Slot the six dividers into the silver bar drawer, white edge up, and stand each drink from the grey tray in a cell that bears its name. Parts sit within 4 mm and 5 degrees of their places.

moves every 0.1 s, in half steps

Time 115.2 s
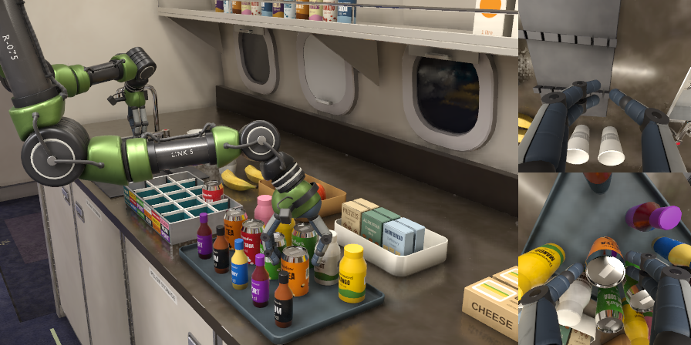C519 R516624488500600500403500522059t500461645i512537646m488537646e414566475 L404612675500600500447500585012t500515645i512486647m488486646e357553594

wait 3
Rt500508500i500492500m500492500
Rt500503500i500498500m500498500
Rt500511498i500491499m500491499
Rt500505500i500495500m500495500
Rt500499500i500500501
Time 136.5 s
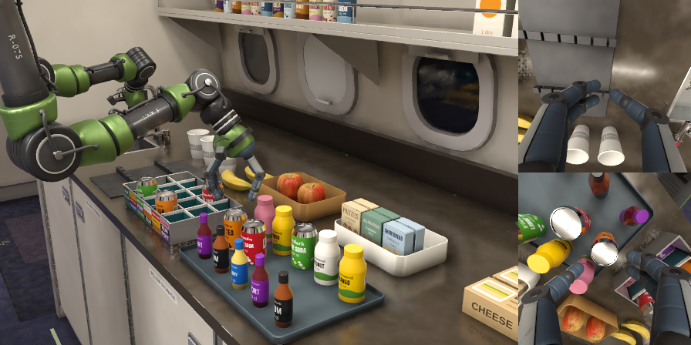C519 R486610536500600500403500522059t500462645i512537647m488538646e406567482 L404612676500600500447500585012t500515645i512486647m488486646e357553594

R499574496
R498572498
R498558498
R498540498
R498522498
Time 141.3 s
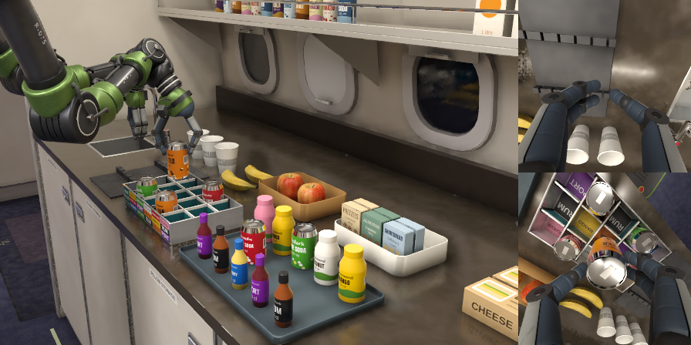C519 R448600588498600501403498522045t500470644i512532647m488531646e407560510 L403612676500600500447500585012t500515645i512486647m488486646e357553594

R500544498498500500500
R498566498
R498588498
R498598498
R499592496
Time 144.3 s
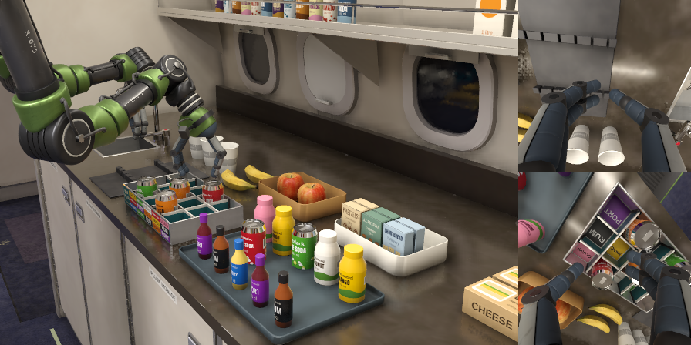C519 R465607565498600500403498522059t500462646i512538647m488537646e407565494 L404612676500600500447500585012t500515645i512486647m488486646e357553594

R578498384
R578500384499500496500
R578500384
R578500384
R578498385500500498500
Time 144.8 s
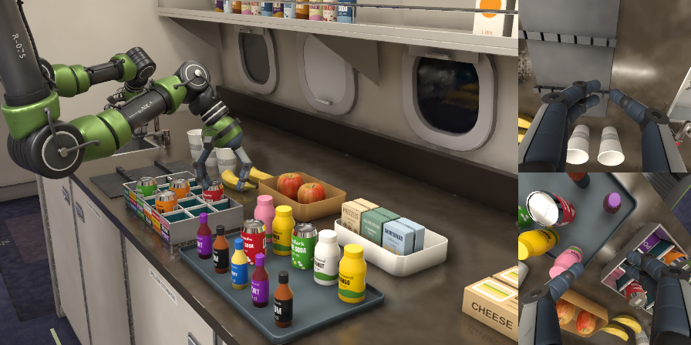C519 R481607542499600500403499522059t500462646i512538647m488537646e406567483 L404612676500600500447500585012t500515645i512486647m488486646e357553594

R576498387
R568498398
R558498413
R543500435
R529500453
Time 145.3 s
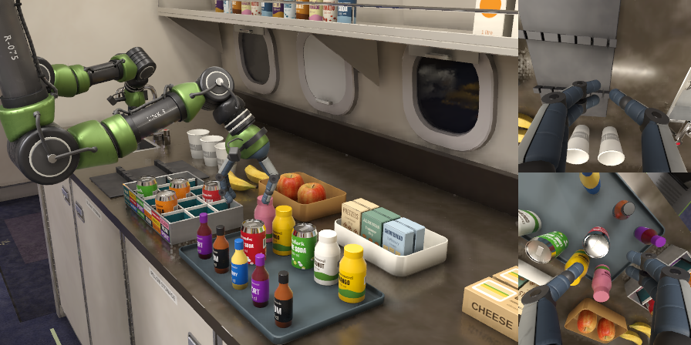C519 R494607523499600500403499522059t500462646i512538647m488537646e406567479 L404612676500600500447500585012t500515645i512486647m488486646e357553594

R516500474
R506498487
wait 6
R498500500
hold
hold
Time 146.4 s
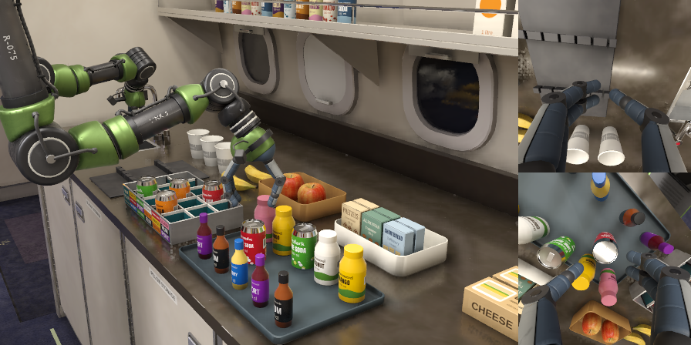C519 R496607519500600500403500522059t500462646i512538647m488537646e407567479 L404612676500600500447500585012t500515645i512486647m488486646e357553594

R498510500
R498522500
R498546500
R498564500
R496574497
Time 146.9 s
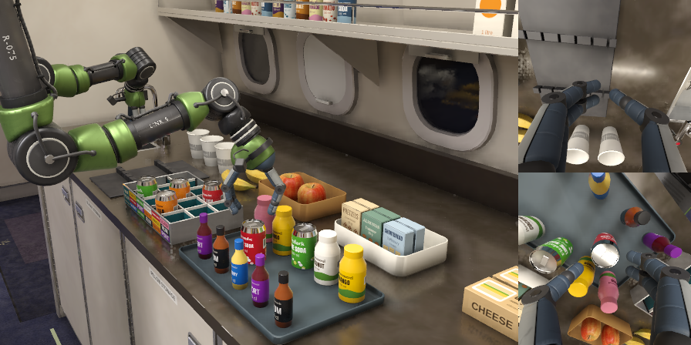C519 R496613520499600500403500522059t500462646i512538647m488537646e406567479 L404612676500600500447500585012t500515645i512486647m488486646e357553594

R498572498
R498556498500500498500
R498540498
R498522500
hold
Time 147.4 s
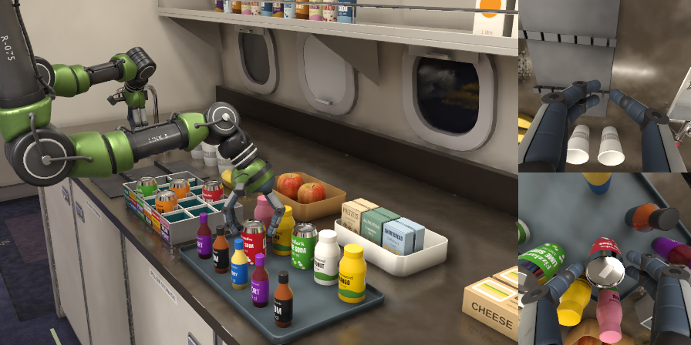C519 R496624520500600500403500522059t500462646i512538647m488537646e405568478 L404612676500600500447500585012t500515645i512486647m488486646e357553594

hold
hold
hold
Rt500508500i500491500m500492501
Rt500503499i500497499m500498500
Rt500512498i500491499m500491499
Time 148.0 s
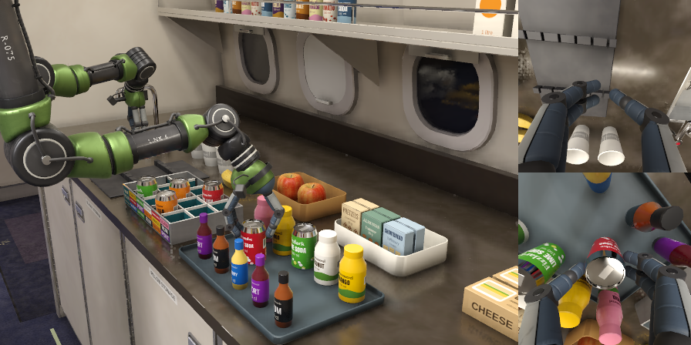C519 R496624520500600500403500522049t500467645i512533646m488532646e405568478 L404612676500600500447500585012t500515645i512486647m488486646e357553594

Rt500501500i500495500m500495500
R498498498t500499500i500500501
Rt500508499i500494499m500494499
Rt500520495i500487497m500488497
Rt500528491i500480495m500482495
R498492498i500480495
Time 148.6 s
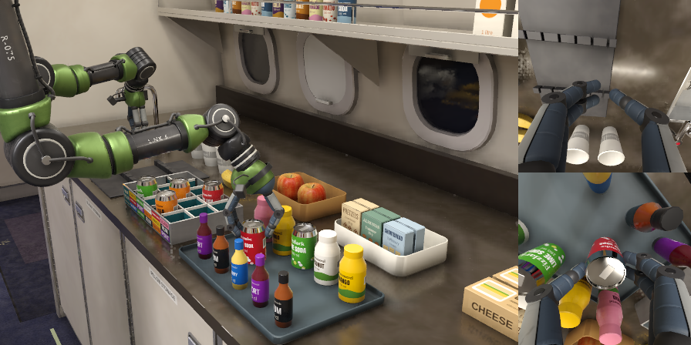C519 R496624520500600500403500522045t500469645i512531647m488530647e405568478 L404612676500600500447500585012t500515645i512486647m488486646e357553594

R498480498t500526491i500478494m500479494
R496456501
R493428509
R480406528
R465396550500498500500
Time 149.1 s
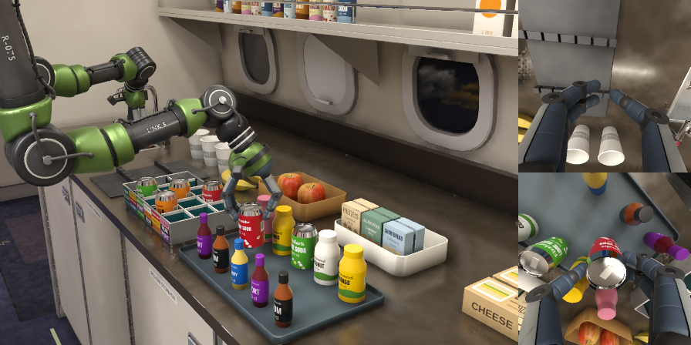C519 R495613522500600500403500522045t500469644i512531647m488530647e405568478 L404612676500600500447500585012t500515645i512486647m488486646e357553594

R448404574
R433422594500496502500
R423444607500496502500
R418464616502496502500
R415478620502494502500
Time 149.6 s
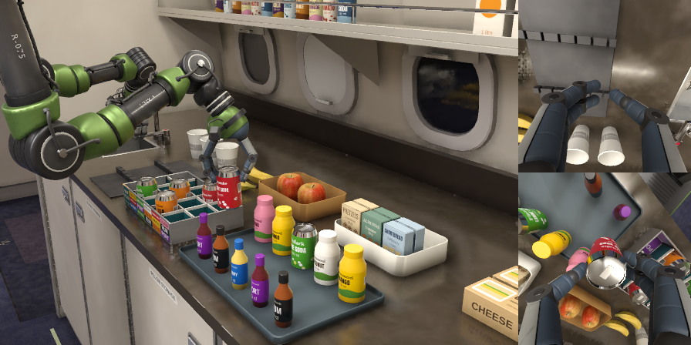C519 R481600542500600500402500520045t500469644i512531647m488530647e407567483 L404612676500600500447500585012t500515645i512486647m488486646e357553594

R413488619
R415492620500494502500
R415496620
R415498622502496500500
R413498619502496502500
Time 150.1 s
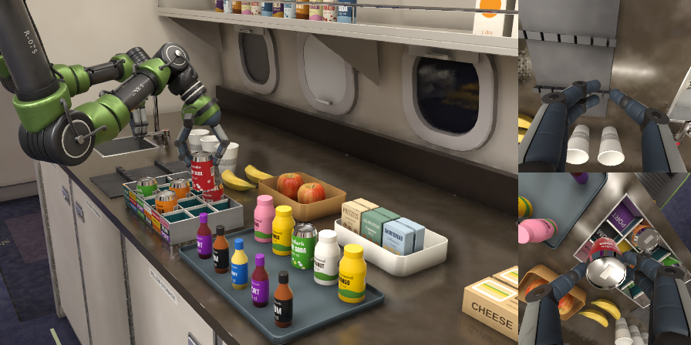C519 R464599567500600500401500517045t500469644i512531647m488530647e408565494 L404612676500600500447500585012t500515645i512486647m488486646e357553594

R413498619502494502500
R413496619502494502500
R415496620
R415496620502496500500
R415498620502494500500
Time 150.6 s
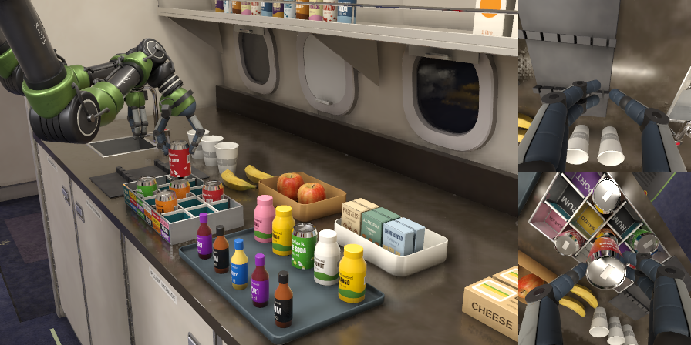C519 R448599591499600500401499513045t500469644i512531647m488530647e407560510 L403612676500600500447500585012t500515645i512486647m488486646e357553594

R415498618
R421496608502494502500
R430496596
R446496573
R463496551
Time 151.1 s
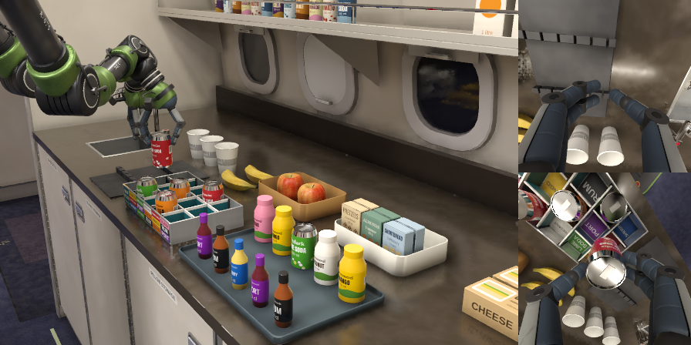C519 R433599612498600500401498510045t500469644i512531647m488530647e404550527 L403612676500600500447500585012t500515645i512486647m488486646e356553594

R478496529500498500500
R488496513
hold
hold
hold
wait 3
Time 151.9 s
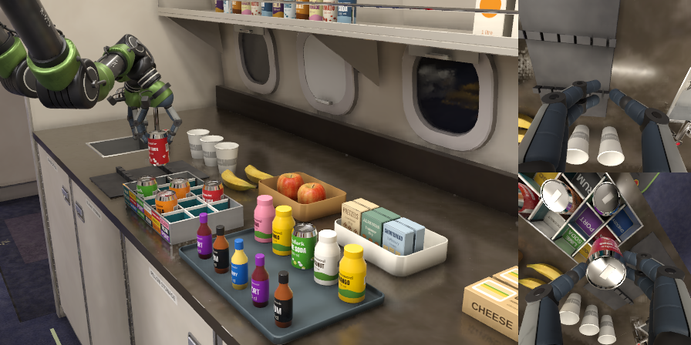C519 R431599615498600500400498509045t500469644i512531647m488530647e403548531 L403612676500600500447500585012t500515645i512486647m488486646e356553594

R501496494
hold
hold
R501498496
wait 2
R500508498
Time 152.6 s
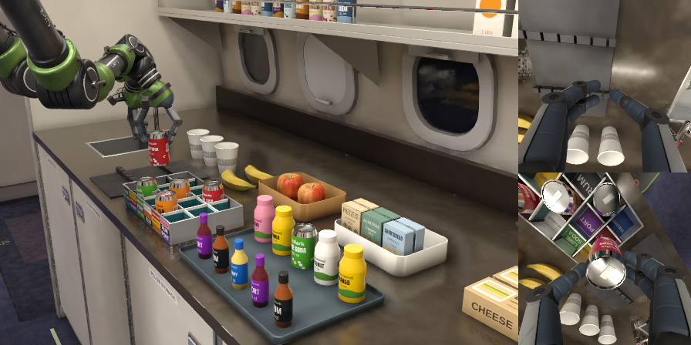C519 R432599615498600500400498509045t500469644i512531647m488530647e403548530 L403612676500600500447500585012t500515645i512486647m488486646e356553594

R498520498
R498544498
R498564498502500500500
R501584496
R501594496
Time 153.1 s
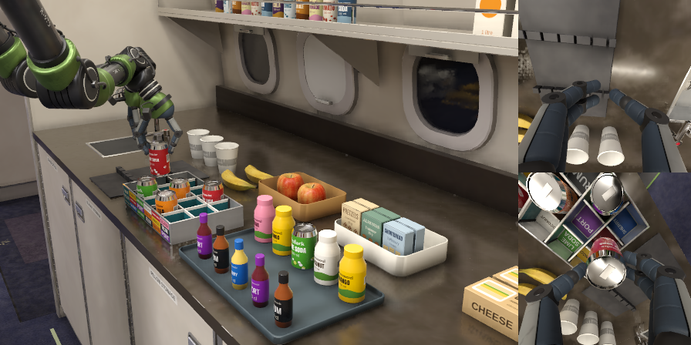C519 R431609615498600500400498509045t500469644i512531647m488530647e403548531 L403612676500600500447500585012t500515645i512486647m488486646e356553594

R501588496
R499574496
R499550496
R499532496
hold
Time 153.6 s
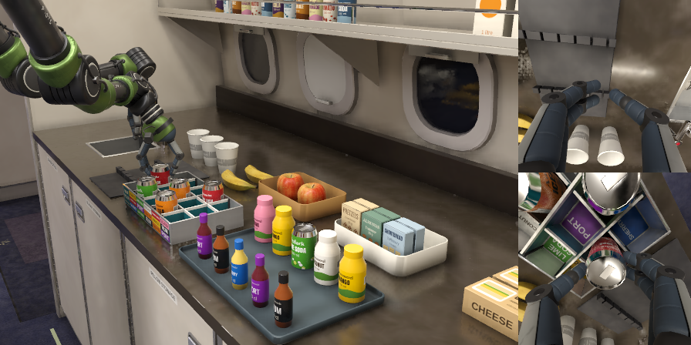C519 R431623615498600500400498509045t500469644i512531647m488530647e404546533 L403612676500600500447500585012t500515645i512486647m488486646e356553594

hold
hold
hold
R500500498t500519495i500484496m500483495
Rt500507499i500494499m500494499
R501502496t500499500i500501500m500501500
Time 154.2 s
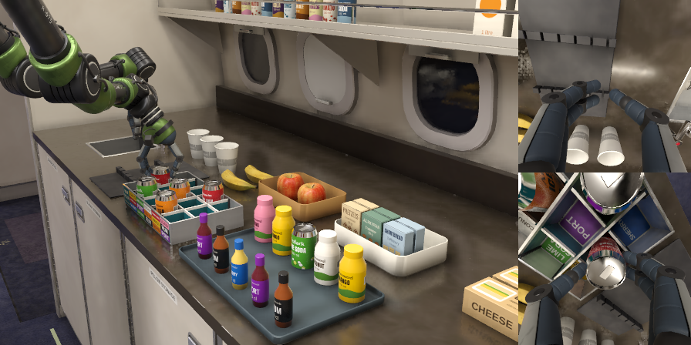C519 R431624615498600501400498509046t500469645i512532647m488531647e404545533 L403612676500600500447500585012t500515645i512486647m488486646e356553594

R501498496t500498500i500502500m500502500
R499486496t500497500i500503500m500503500
R501470496t500496500i500504500m500504500
R501444494t500495500i500504500m500505500
R508424487
R525420467t500498501i500501500m500502500
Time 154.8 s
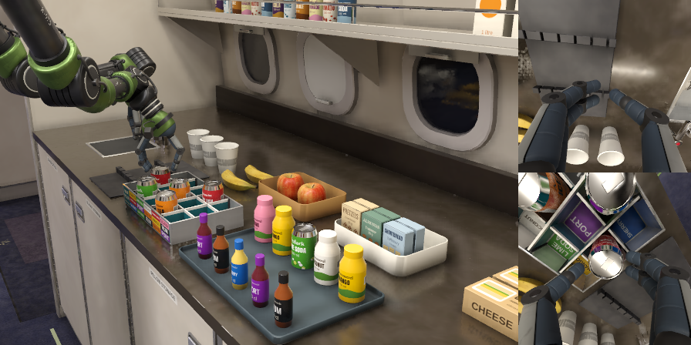C519 R432618615498600501400498509058t500463645i512537647m488537647e404547531 L403612676500600500447500585012t500515645i512486647m488486646e357553594

R546426444t500499501
R570446419
R586464403
R593482394
R596492390
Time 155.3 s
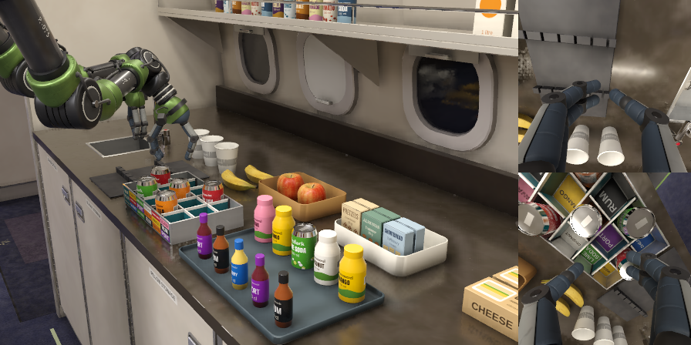C519 R445607600498600501400498509059t500462646i512538647m488537647e407556517 L403612676500600500447500585012t500515645i512486647m488486646e357553594

R596496390
R596498390
R596498390498500498500
R596498390
R596498390
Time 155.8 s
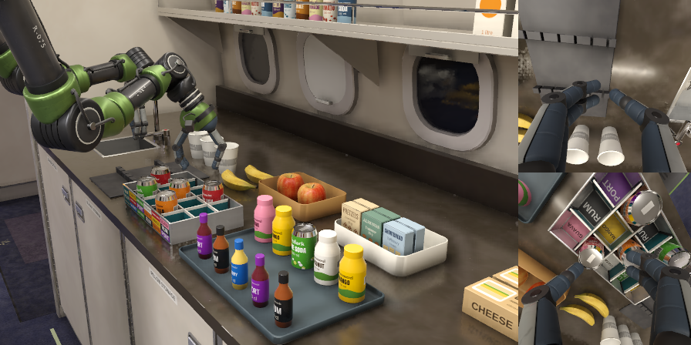C519 R464607579498600500400498509059t500462646i512538647m488537647e410562502 L403612676500600500447500585012t500515645i512486647m488486646e356553594

R598500390
R598500388
R598500390
R596500390
R596498390
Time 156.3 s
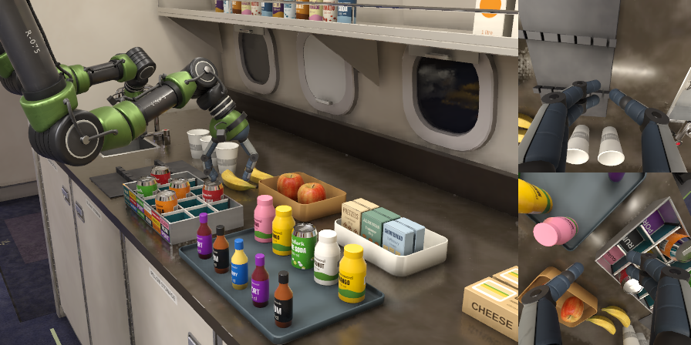C519 R482607559498600500400498509059t500462646i512538647m488537647e413565492 L404612676500600500447500585012t500515645i512486647m488486646e357553594

R596498390
R596498390
R596498390
R596498390499500496500
R595498392
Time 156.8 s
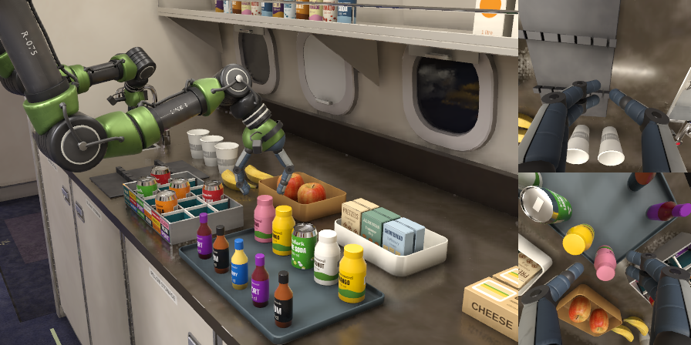C519 R503607535498600500400498509059t500462646i512538647m488537647e417565487 L404612676500600500447500585012t500515645i512486647m488486646e357553594

R593498394
R586498403
R572500415
R555498437
R536498454
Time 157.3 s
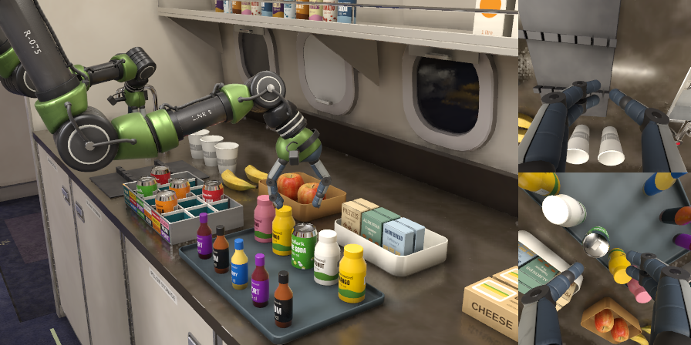C519 R520607517500600500400500509059t500462646i512538647m488537647e424563484 L404612676500600500447500585012t500515645i512486647m488486646e357553594

R520498474
hold
hold
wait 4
R496498499
hold
